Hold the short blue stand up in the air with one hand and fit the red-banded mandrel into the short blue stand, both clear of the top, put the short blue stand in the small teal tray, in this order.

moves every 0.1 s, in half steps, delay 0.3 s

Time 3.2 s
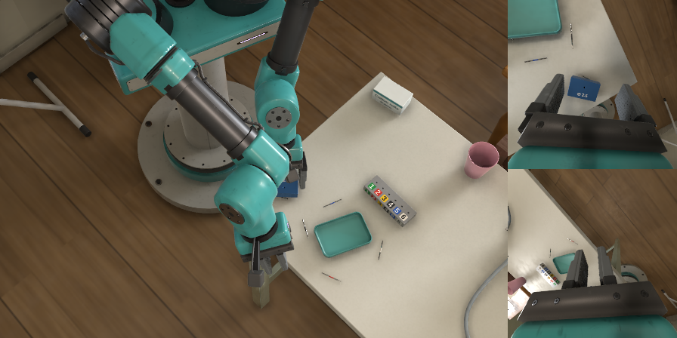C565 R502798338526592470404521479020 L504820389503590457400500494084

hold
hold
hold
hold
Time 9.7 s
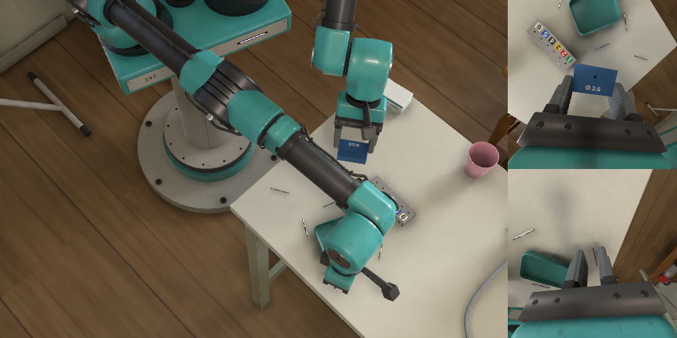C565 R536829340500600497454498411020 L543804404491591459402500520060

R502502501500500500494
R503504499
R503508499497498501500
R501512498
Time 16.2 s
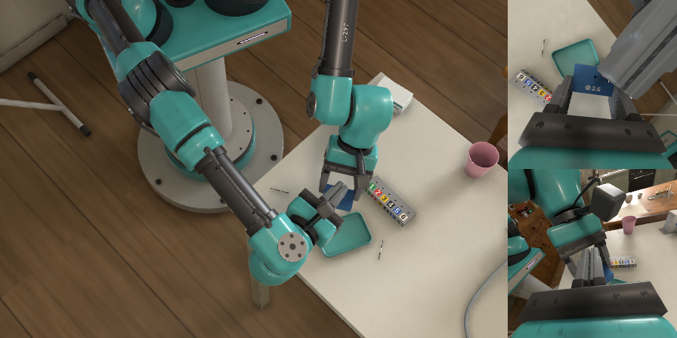C565 R534788373566511574574507433001 L534805378479587455403488521060

R500500500
hold
hold
hold
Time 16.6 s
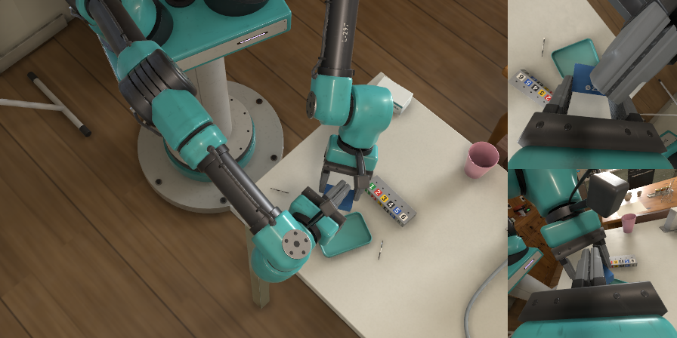C565 R535790374566513574573508433001 L534805378479587455403488521060

R500500500501500498500
R497502501
R496506500501500498500
R498506499
R498506499
R498504499
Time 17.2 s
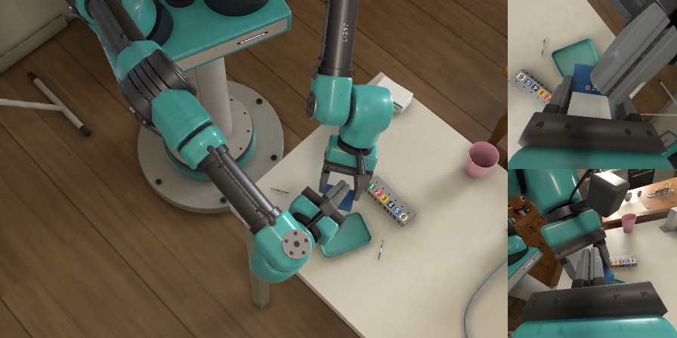C565 R535790374566512574573507433001 L534805378479587455403488521060

R498508499
R498512499
R498512499
R498510499
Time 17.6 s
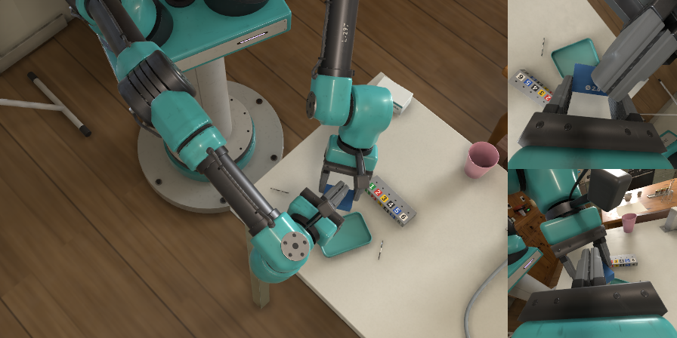C565 R535791374567512574573507433001 L534805378479587455403488521060

R500510500
R500508500
R500504500
hold
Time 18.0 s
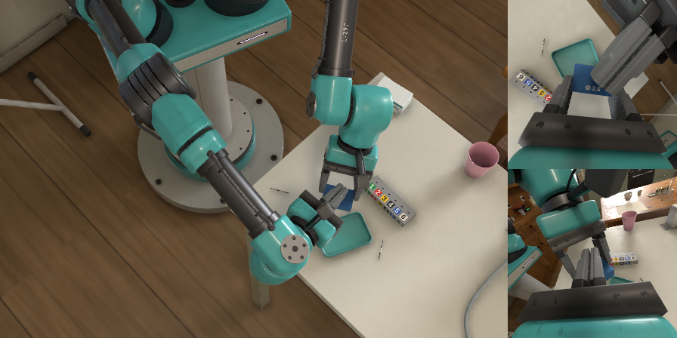C565 R534794374567512574573507433001 L534805378479587455403488521060

hold
hold
R500500500500500500516
hold
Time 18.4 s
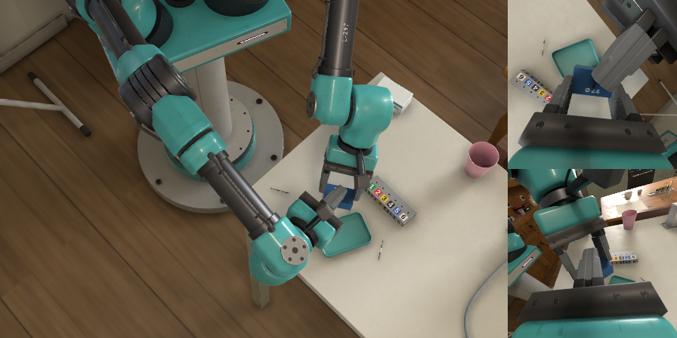C565 R534795374566512574574507433000 L534805378479587455403488521060

hold
hold
hold
hold
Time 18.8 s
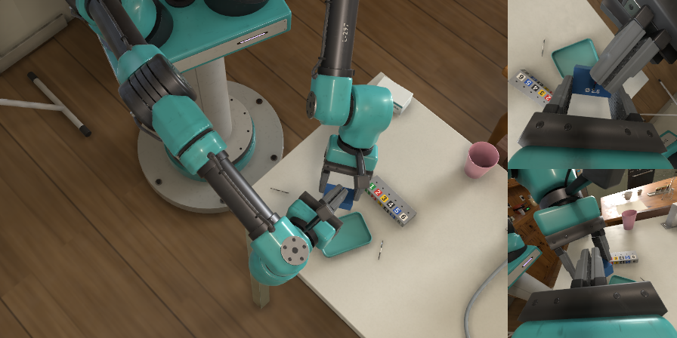C565 R534795374567512574574507433007 L534805378479587455403488521060

hold
hold
R501500503499498502497
R502504505495492502500
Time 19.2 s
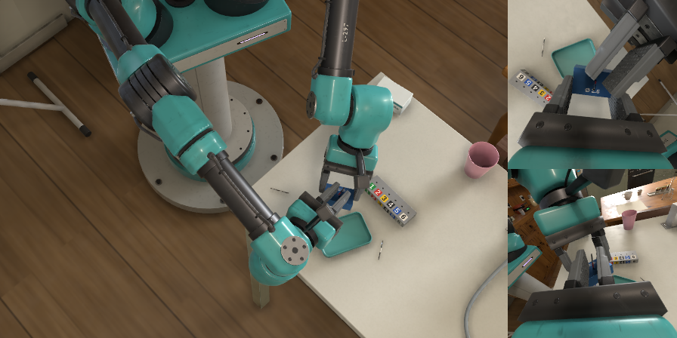C565 R534795374566512574574507433016 L534805378479587455403488521060

R503506508492488503500
R503506508492486503500
R503504508492486503500
R504506511492486503500
R504506511492486503500
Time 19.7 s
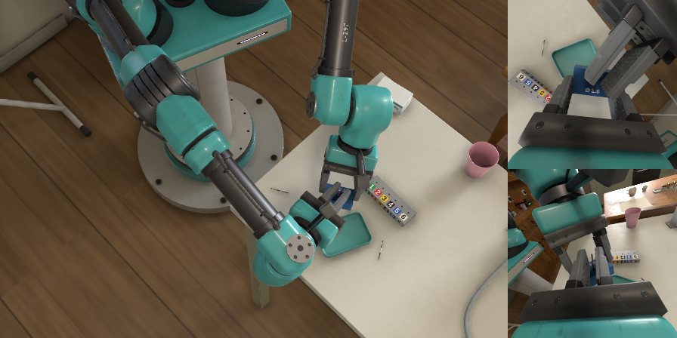C565 R535796375562515577577506436013 L534805378479587455403488521060

R503506508492486503500
R502506505494490504500
R502502505497494503500
R501500503
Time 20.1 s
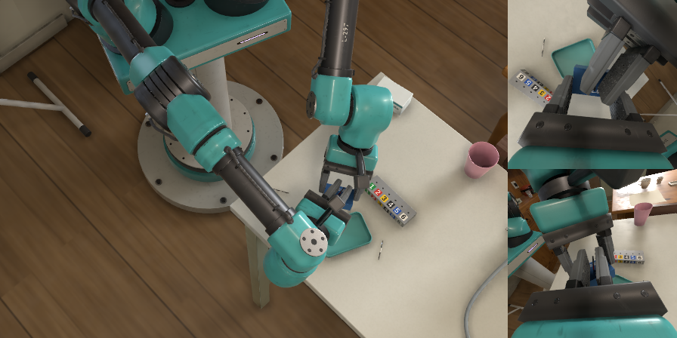C565 R535797377554522582583504444013 L534805378479587455403488521060

hold
R500500500500500500487
R500500500
hold
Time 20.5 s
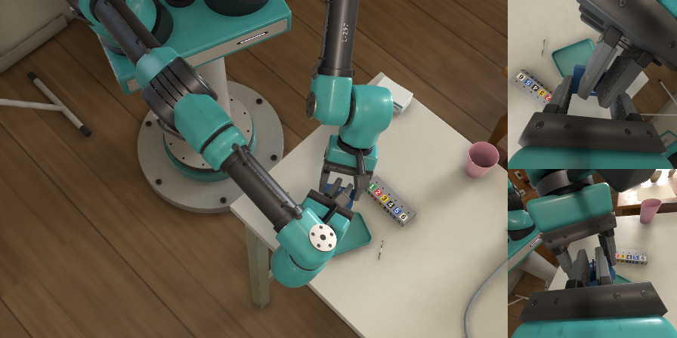C565 R536797378549525584586504449013 L534805378479587455403488521060

hold
hold
L500498500
L498500499500500500490
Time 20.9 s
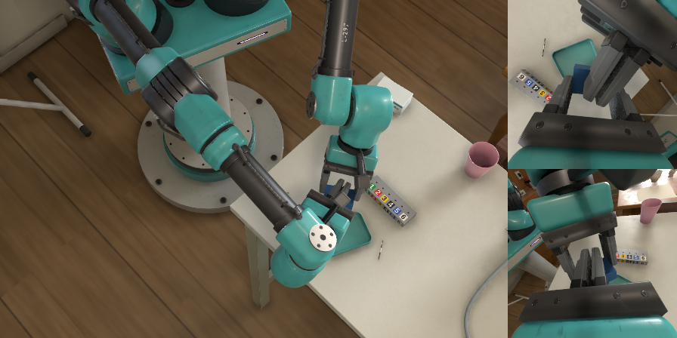C565 R536797378549525584586505449002 L534805378480587455403488521060

L500500500500500500490
L500500500500500500490
L500500500500500500490
L500502500500500500460
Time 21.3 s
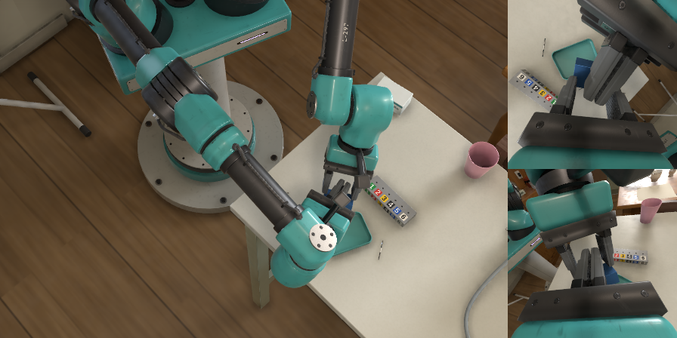C565 R536797378549525584586504449002 L534805378480587455403488521044

hold
hold
hold
hold
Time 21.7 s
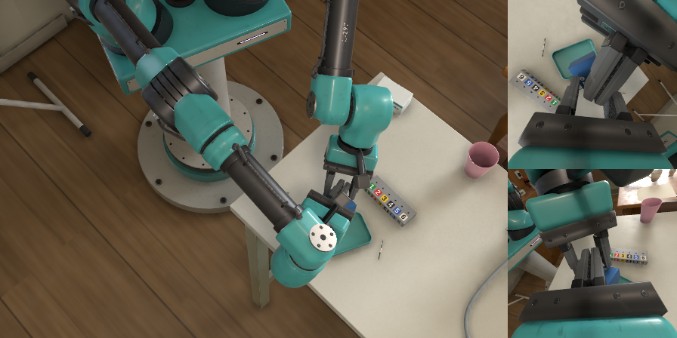C565 R536797377549525584586505449002 L534805378480587455403488521040

R500500500
hold
hold
hold
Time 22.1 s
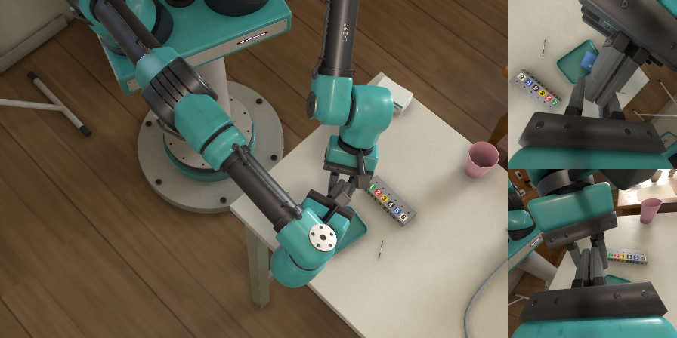C565 R536797378549525584586504449001 L534805378480587455403488521025

hold
hold
hold
hold
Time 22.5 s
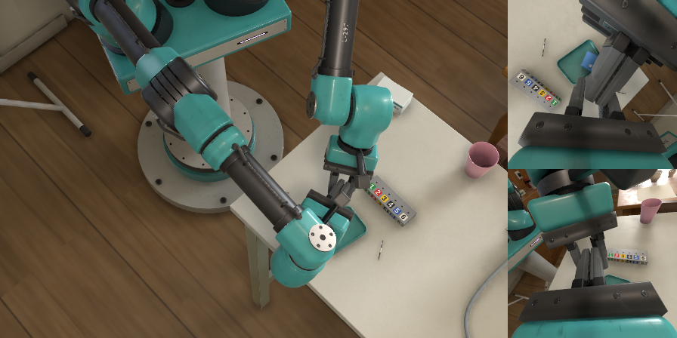C565 R536797378549525584586504449001 L534805378480587455403488521025

hold
hold
hold
hold
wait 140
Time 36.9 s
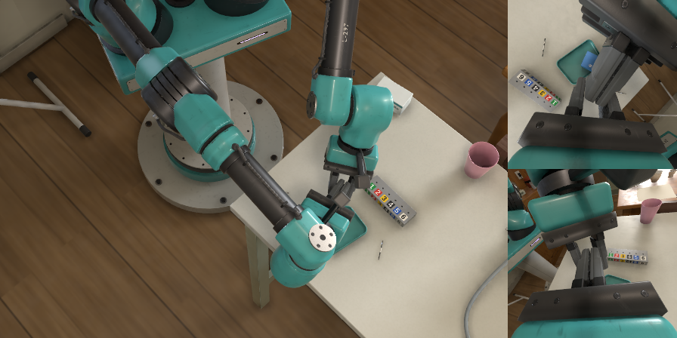C565 R536797378549525584586504449001 L534805378479587455403488521025

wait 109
R490496487
R475492472 L498500499501502498540
R451488457 L498508495504506500540
R435486455 L496516485507510499540
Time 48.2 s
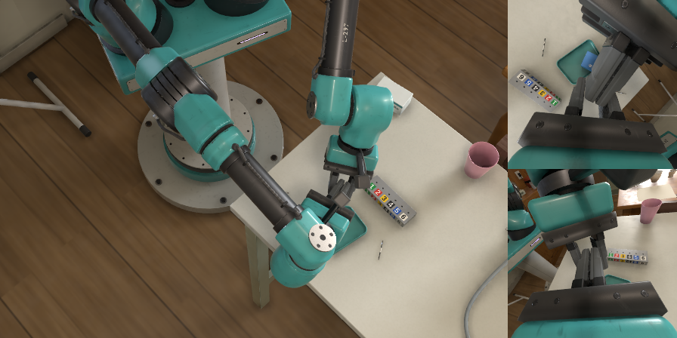C565 R536797377549525584586504449001 L534805378479587455403488521025

R426490468 L487526470510518498539
R423494482 L481534463512524497500
R432498491 L483540464514526497500
R450498494 L487542470514526497500
